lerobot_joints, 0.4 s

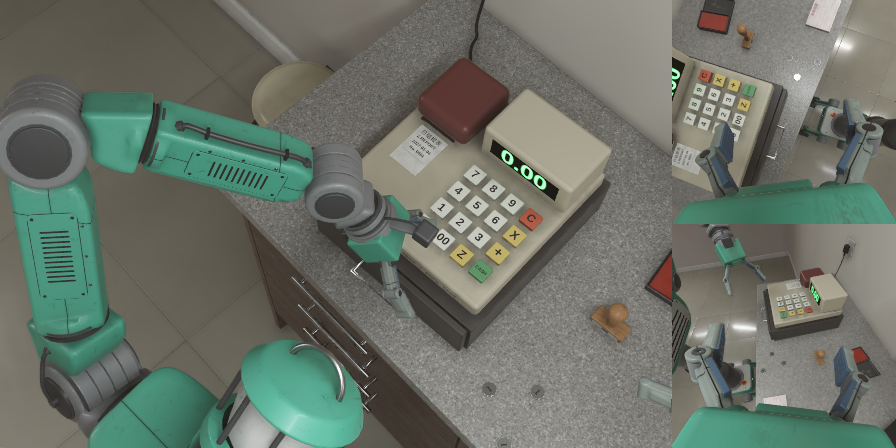R joints 132 60 71 92 -21 -65 144, 502 -263 404, 14 88 -46, 92 -29 -27, 116. L joints 159 22 40 117 -18 -34 160, 426 64 278, 21 -49 -85, -88 -48 6, 116. Torso joints 327. Camera 32 -224 1439, 29 33 -90, 69 -72 -4
{"right_j1.pos": 132.0, "right_j2.pos": 60.5, "right_j3.pos": 70.6, "right_j4.pos": 92.0, "right_j5.pos": -21.0, "right_j6.pos": -65.4, "right_j7.pos": 144.4, "right_grip.pos": 100, "left_j1.pos": 159.5, "left_j2.pos": 21.8, "left_j3.pos": 39.9, "left_j4.pos": 116.6, "left_j5.pos": -18.1, "left_j6.pos": -34.1, "left_j7.pos": 160.0, "left_grip.pos": 100, "t1.pos": 327.0}

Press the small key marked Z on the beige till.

{"done": true}
